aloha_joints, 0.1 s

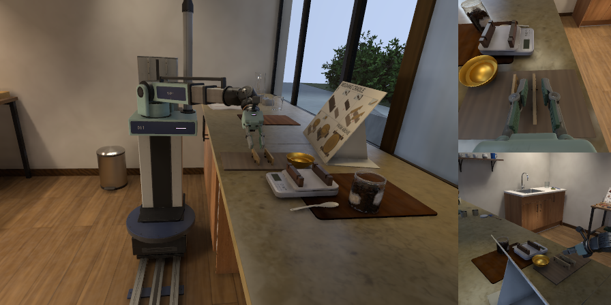R joints -43 94 66 80 -43 -56 -124, 682 408 70, 82 -1 -57, -1 -100 0, 26. Torso joints 563. Base. Camera 1541 178 352, -93 15 -34, 14 99 5
[-0.746, 1.646, 0.066, 0.080, -0.749, -0.985, -2.172, 0.27, 0.563, 0.000, 0.000, 0.000]

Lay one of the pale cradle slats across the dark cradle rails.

[-0.747, 1.625, 0.066, 0.080, -0.759, -0.971, -2.153, 0.27, 0.563, 0.000, 0.000, 0.000]
